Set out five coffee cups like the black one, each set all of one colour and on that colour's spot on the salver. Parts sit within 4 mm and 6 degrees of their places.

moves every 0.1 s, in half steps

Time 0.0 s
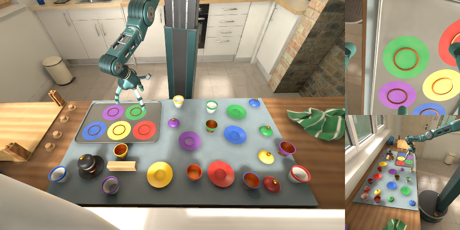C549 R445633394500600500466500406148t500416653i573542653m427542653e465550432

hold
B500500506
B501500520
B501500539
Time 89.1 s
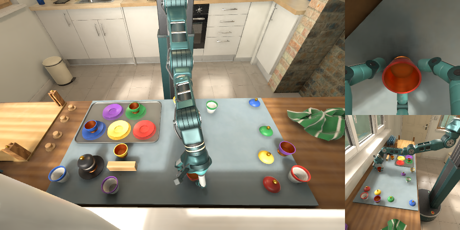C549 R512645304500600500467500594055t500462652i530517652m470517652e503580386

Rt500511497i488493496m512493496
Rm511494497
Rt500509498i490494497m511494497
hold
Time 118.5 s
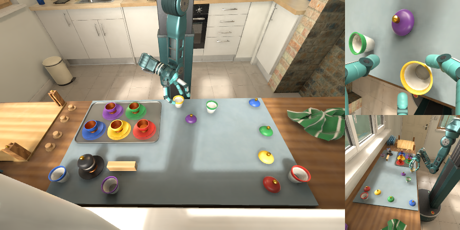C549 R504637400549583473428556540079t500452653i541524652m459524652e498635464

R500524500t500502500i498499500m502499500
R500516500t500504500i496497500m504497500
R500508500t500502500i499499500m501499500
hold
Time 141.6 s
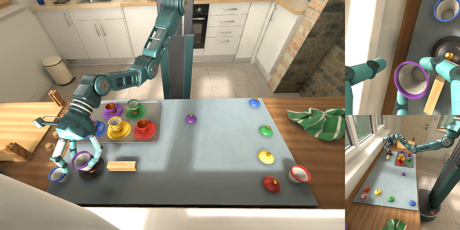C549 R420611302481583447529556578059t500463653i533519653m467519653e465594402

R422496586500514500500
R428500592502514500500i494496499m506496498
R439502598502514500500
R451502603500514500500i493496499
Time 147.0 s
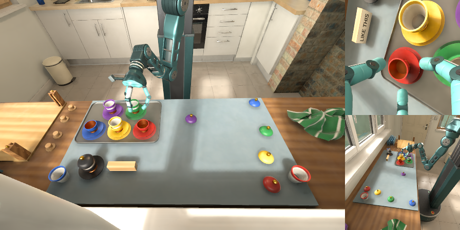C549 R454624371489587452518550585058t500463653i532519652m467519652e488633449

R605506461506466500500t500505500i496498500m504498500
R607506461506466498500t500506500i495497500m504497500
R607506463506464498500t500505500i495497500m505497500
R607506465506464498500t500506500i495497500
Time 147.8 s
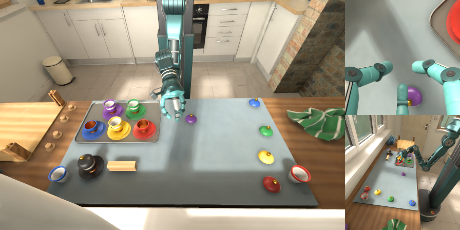C549 R499627358510591460474541587036t500474653i522513653m476514653e495631440

R611506475506466502500t500506498i494496498m506497498
R611506477506466502500t500501500i499500500m502499500
R611506479506468502500t500499501
R612504481506468502500t500497501
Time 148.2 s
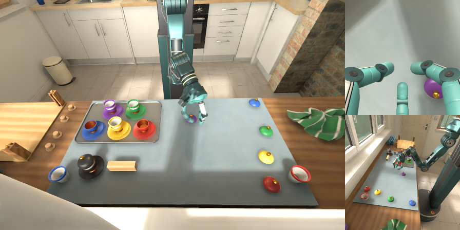C549 R520628354516593467456537582031t500476652i520512652m479512652e501629433

R612506485506470502500
R614506487506470502500i501501500
R614506489506472502500
R614504489504472502500
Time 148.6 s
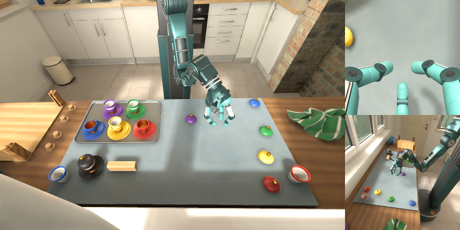C549 R546629351521595476437532571034t500475652i522512652m478512652e510625426

R614504491504472504500
R614506493504474504500
R614506497504476502500
R614506499502476502500
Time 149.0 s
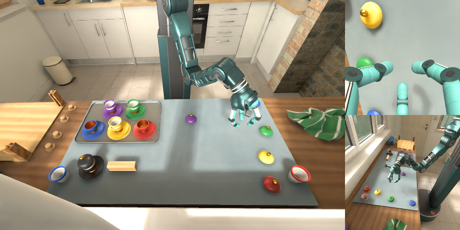C549 R570631351522596483424527559034t500475652i522513652m478512652e520619421

R614506501502476502500
R614506501502478502500
R610508503502480502500
R602510505502482502500
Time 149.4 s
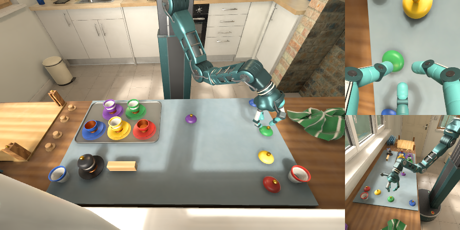C549 R593632352521597488415524547034t500475652i522513652m478512652e532611416

R578514506500486500500
R554514505500490500500
R528510501
hold
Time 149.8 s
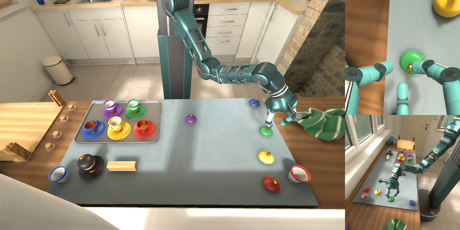C549 R603635353521597490412523542034t500475652i522513652m478512652e538607415

hold
hold
hold
hold
R498510500
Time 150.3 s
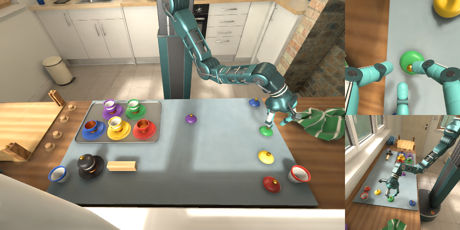C549 R603635353522597490412524542034t500475652i522513652m478512652e538607415

R498520500
R498530500
R500534500
R500534502
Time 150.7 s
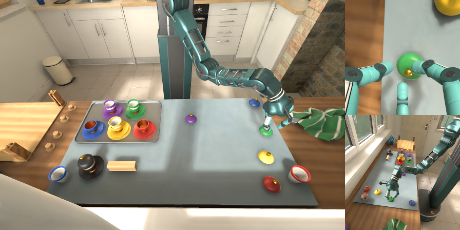C549 R603641353522597490412524542034t500475652i522513652m478512652e537608416

R500526502t500503500i498499500m502499500
R500516500t500503499i496498499m504498499
R500508500t500502500i498499500m502499500
Rt500502499i497498499m503498499
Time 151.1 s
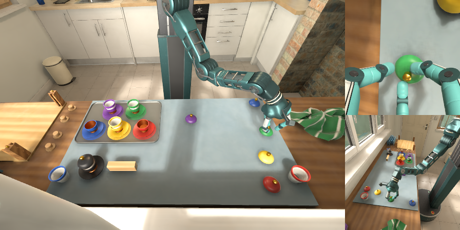C549 R603644353522597490412524542028t500477652i519511652m481511652e537609417

R500500500t500505498i494496497m506496497
Rt500502500i499499500m501499500
Rt500503501i498499501m502499501
hold
Rt500499500i500500501
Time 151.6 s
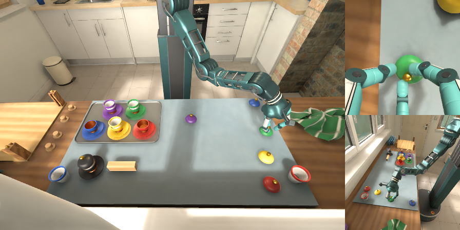C549 R603644353522597490412524542021t500481652i516509652m484509652e537609417

Rt500504498i494497497m506497497
Rt500501500i499499500m501499500
Rt500505499i495497498m505497498
Rt500506498i493496497m507496497
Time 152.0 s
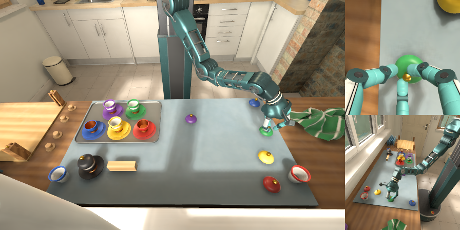C549 R603644353522597490412524542016t500484651i514508652m486508652e537609417

Rt500504498i494497497m506497497
Rt500504498i492496496m507496496
R500502500m508496496
R500504500t500502499i492495496
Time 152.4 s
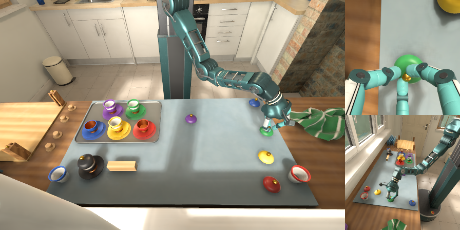C549 R603644353522597490412524542011t500489649i513508651m487507651e537609417

hold
hold
hold
hold
R500504500
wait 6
R494486500
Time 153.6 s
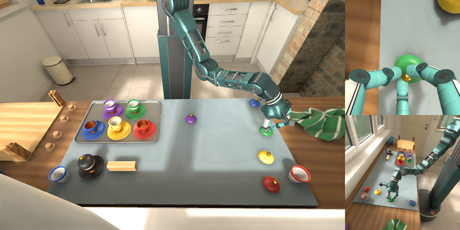C549 R603644353522597490412524542010t500489649i513507651m487507651e537609417

R484468500500502500500
R456458497500506500500
R426462498500510500500
R402470499500514500500
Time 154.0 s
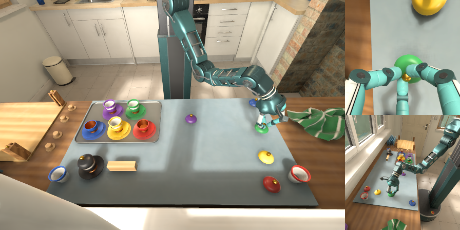C549 R592637352521597488415524546010t500489649i513507651m487507651e533612417

R392476501500518500500
R386482501500520500500
R386486503500520500500
R386488507502520500500
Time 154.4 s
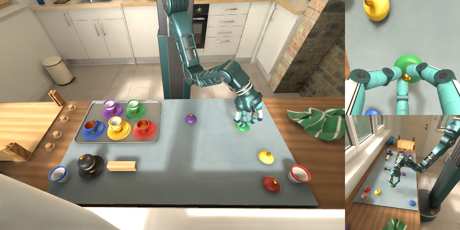C549 R572634352520597485421525556010t500489649i513507651m487507651e522618420

R386488509502520502500
R386488511500522502500
R388490513500522502500
R388490517502524502500
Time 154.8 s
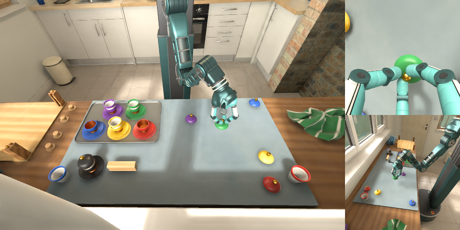C549 R546631355517597482432525569010t500489649i513507651m487507651e512623424

R388490519502524500500
R389488521500526500500
R389490523500526502500
R391488525500526502500
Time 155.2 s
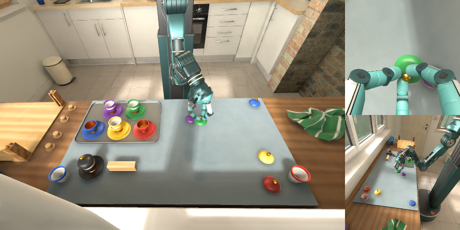C549 R525629358515597480444525579010t500489649i513507651m487507651e503626428

R391488527502528502500
R391488531502530500500
R393490533502530500500
R393490535500530502500
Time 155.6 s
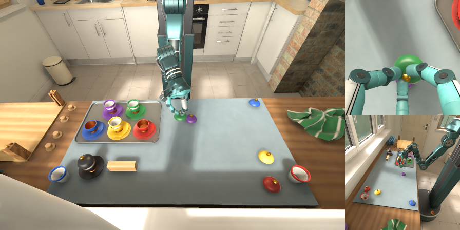C549 R500626365510597478463525590010t500489649i513507651m487507651e495628432

R393488537500530502500
R393488539500532502500
R395488541502532502500
R395490543502534502500
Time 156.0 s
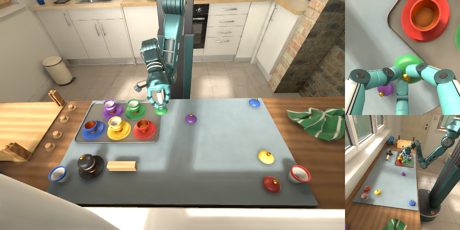C549 R478624373504597476484524596010t500489649i513507651m487507651e487628435

R397488545500534500500
R397488549500534500500
R399490551500534502500
R403494551502534502500
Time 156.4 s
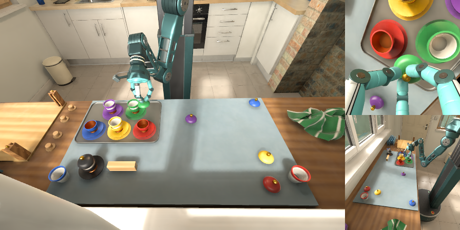C549 R456622382499597475508525597010t500489649i513507651m487507651e479628439

R413496546502532502500
R431500538502526502500
R451506529500518502500
R474506515
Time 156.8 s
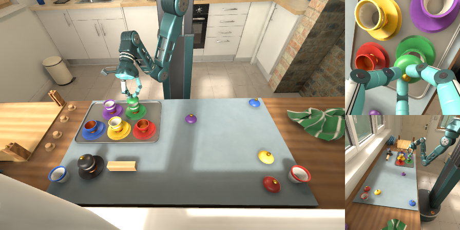C549 R443622390494597476524524594010t500489649i513507651m487507651e475628442

R490502504500502500500
R500500500
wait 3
R500498500
hold
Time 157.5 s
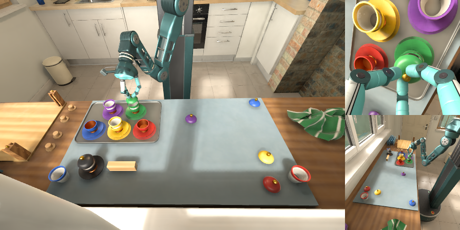C549 R443622390494597476524524594010t500489649i513507651m487507651e474628443

hold
R500498500
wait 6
R502508500
R502516498
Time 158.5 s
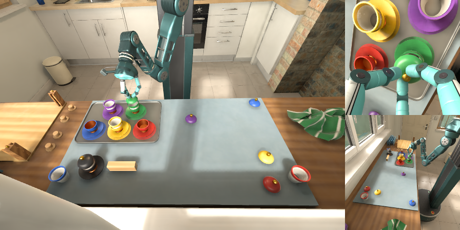C549 R443623390494597476524524594010t500489649i513507651m487507651e475628443

R502520498
R500520500
R500518500
R500516502
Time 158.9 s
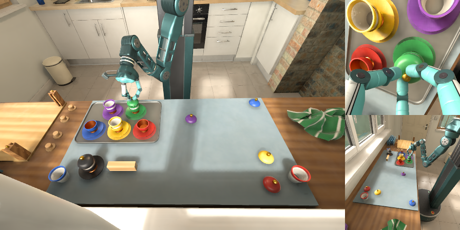C549 R443627390494597477524524594010t500489649i513507651m487507651e477629445

R500510500
R500506500
Rt500497501i496498497m504498497
Rt500492503i502501500m498501500
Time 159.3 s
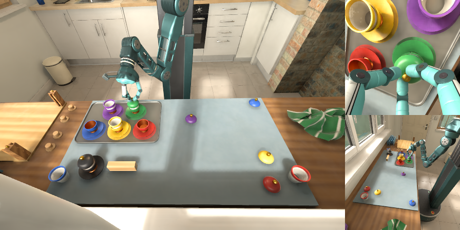C549 R443628390494597476524524594011t500489649i513508651m487507651e478630446

Rt500489503i506504501m494504501
Rt500491503i507504502m493504502
hold
Ri503501501
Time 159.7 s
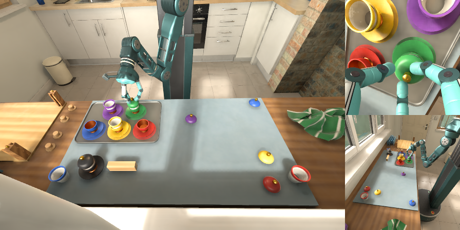C549 R443628390494597477524524594029t500478652i520511652m480511652e478630446

Rt500499500
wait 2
R500480500
R504460498
R516456486502494500500
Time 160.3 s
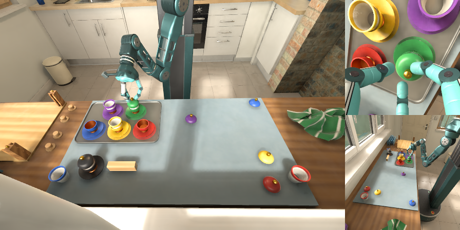C549 R443624389494597476524524594029t500477652i520512653m480512653e476629444

R531468471504488500500
R557484454506478500500
R578498444506472498500t500499500
R592510439508468498500
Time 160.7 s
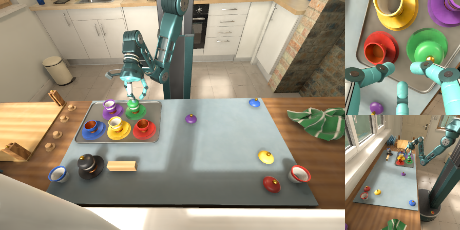C549 R454620381497598479511521597029t500477652i520512653m480512653e476626435

R599516445510466498500i501501500
R605520453512466500500t500499500
R607522463512466500500
R611522473512466502500
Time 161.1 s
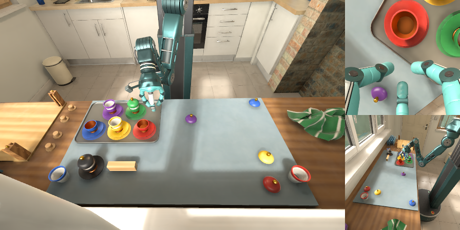C549 R475624372501599488487512598031t500476652i521512653m480512653e485625429

R614522483512466502500
R614522495510466502500
R612524505510466502500
R606526513508468502500
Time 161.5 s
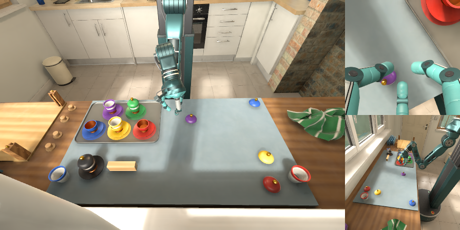C549 R498629371501600496463504593031t500476652i521512653m480512653e496626428

R599526517506470502500
R577524518504476502500
R552522515504484500500
R526514509502492498500
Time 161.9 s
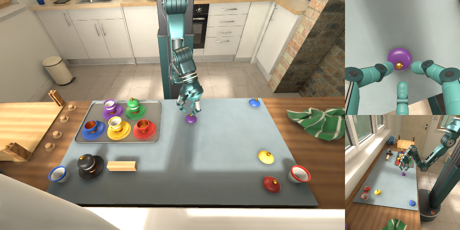C549 R514634374499600500449500586031t500476652i521512653m480512653e503628431

hold
hold
hold
hold
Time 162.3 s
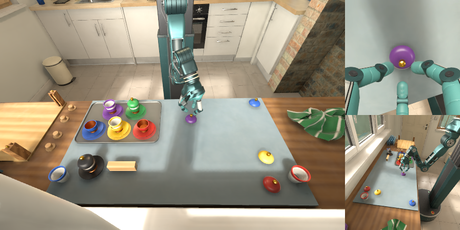C549 R516635375500600500447500585031t500476652i521512653m480512653e503628432

R500510500
R500522500
R500534500
R500536500
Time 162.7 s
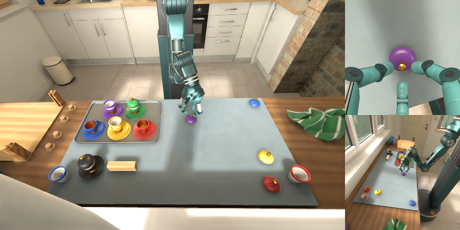C549 R516638375500600500447500585031t500476652i521512653m480512653e503629435

R500534502
R500526500t500502500i498499500m501499500
R500518500t500503499i496498498m504498498
R500510500t500502500i498499500m501499500
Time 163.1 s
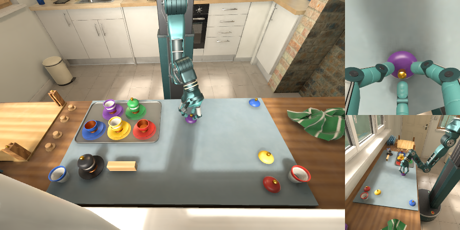C549 R516644375500600500447500585028t500477652i520511652m481511652e502631439

Rt500502500i497498499m503498499
R500500500t500504499i494496498m506496498
Rt500501500i499499500m501499500
Rt500504498i496497498m504497498
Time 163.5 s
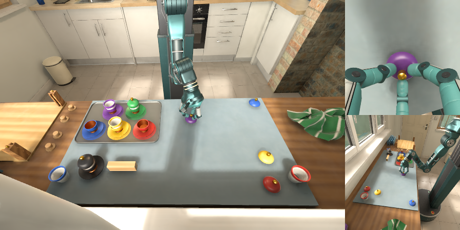C549 R516645375500600500447500585020t500480652i516509651m485509651e502631439

Rt500502501i500500502m499500502
Rt500501500i499499500m502499500
Rt500503499i495497498m505497498
Rt500499500i501500500m499500500
Rt500502499i497498499m502499499
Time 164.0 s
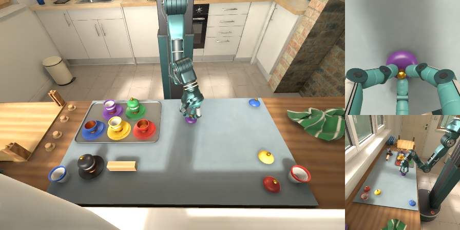C549 R516645375500600500447500585014t500483651i513507651m488507651e502631439

Rt500505499i495497498m505497498
Rt500507498i492495496m508495496
hold
Rt500506498i493496497m507496497
hold
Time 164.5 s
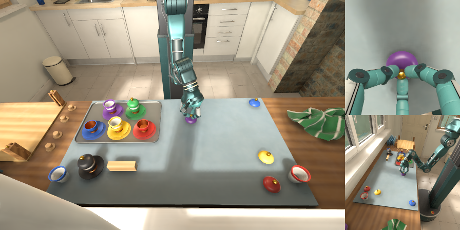C549 R516645375500600500447500585010t500485651i511506650m489506650e502631439

hold
R496480496
R488458490500504500500i493496496
R463448475500512500500
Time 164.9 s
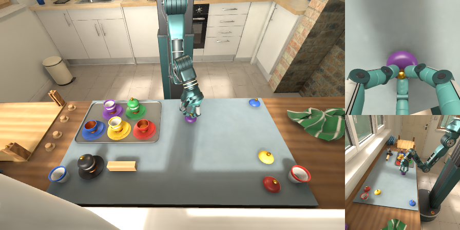C549 R515641374500600500447500585009t500485651i511506651m490506651e502630436

R437450460500520500500
R413458450500526500500
R401468449500528502500
R395476455500530502500
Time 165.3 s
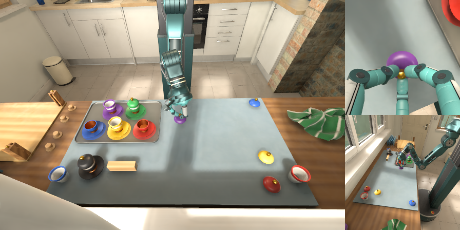C549 R499632365500600500462500593009t500485651i511506650m490506651e496624425

R393480461500528500500
R391482469500528500500
R387482475500528502500
R388482487500528502500
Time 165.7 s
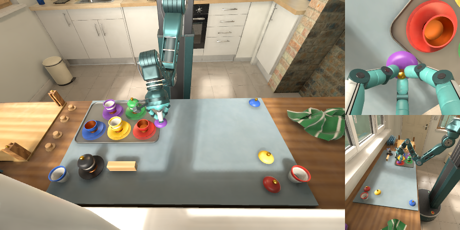C549 R480629358501600501479500598009t500485651i511506650m490506651e486619418

R386482499498528502500
R386482513498528502500
R389482525500528502500
R393482537500528500500
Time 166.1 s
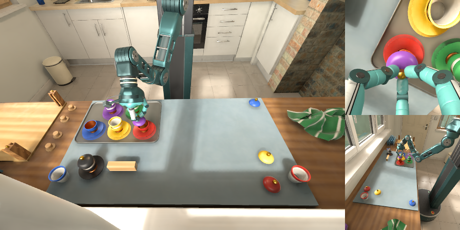C549 R453625359500600500502500600009t500485651i511506650m490506651e474615417

R397484547500528500500
R402482559500528502500
R406482567500528502500
R412484574500528500500
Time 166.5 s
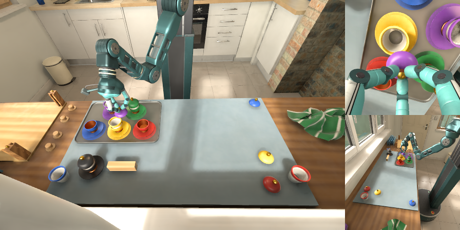C549 R432621370500600500522500598009t500485651i511506650m490506651e464613422

R418486578500528500500
R426492580500528502500
R434498578500526502500
R452510563502520500500
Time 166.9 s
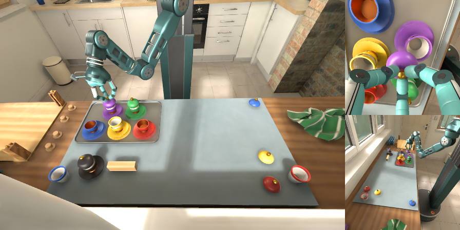C549 R416620386500600499541500591009t500485651i511506650m490506651e456613430

R467518543502512500500
R485516520
R496508506500502502500
hold
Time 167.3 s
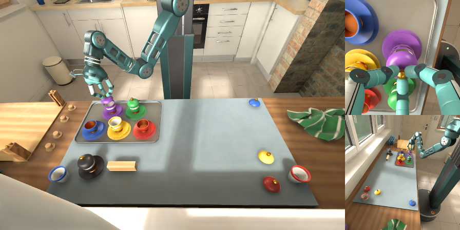C549 R412622392500600500546500589009t500485651i511506650m490506651e455614433

hold
R500506500
R500516500
R500522500
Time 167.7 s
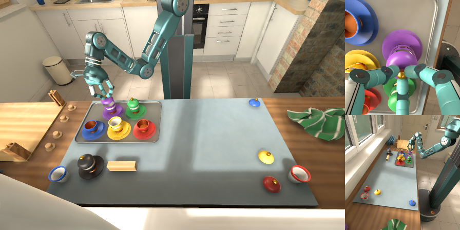C549 R412624392500600500546500589009t500485651i511506650m490506651e456615434

R502522498
R502518498
R500516500
R500512502
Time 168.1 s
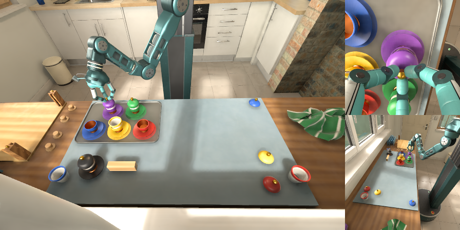C549 R412628392500600500546500589009t500485651i511506650m490506651e458617435

R500508500t500505498i496497498m505497498
Rt500502499i498499499m502499499
Rt500499500i501500500m499500500
Rt500498500i501501500m499501500
Rt500498500i502501500m498501500
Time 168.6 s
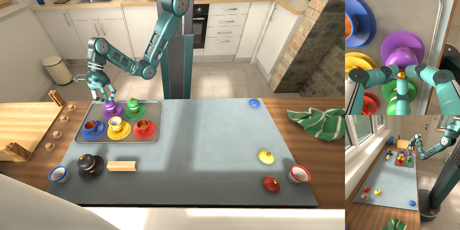C549 R412629392500600500546500589011t500485651i512507651m489506651e458618435

Rt500497500i502501500m498501500
Rt500497500i503502500m497502500
Ri503502500m496502500
Rt500498501i504502501m496502501
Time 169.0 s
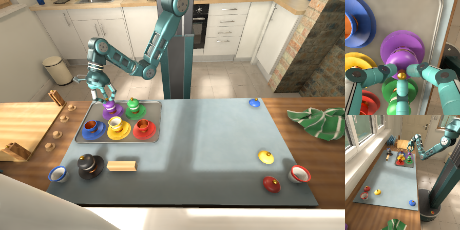C549 R412629392500600500546500589018t500481651i515508651m486508651e458618435

Rt500498500m496502501
Rt500498500i503502501
Rt500499500i502501501m498501501
Rt500499501
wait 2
